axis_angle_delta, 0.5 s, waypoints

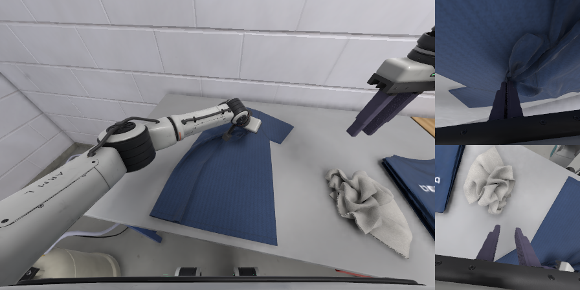R 433 -381 1031, 0 0 -100, -10 99 0, 35. L 663 -152 828, 53 -37 -76, 58 82 0, 2. Base. Head 0 48. Camera 149 0 1289, 67 0 -74, 0 -100 0

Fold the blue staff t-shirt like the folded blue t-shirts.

right position: 0.0 0.0 0.0
left position: 0.7 -0.1 3.2; rotation: -0.22 -0.38 0.90 2.1; gripper: 0.3
base: 0.0 0.0 0.0
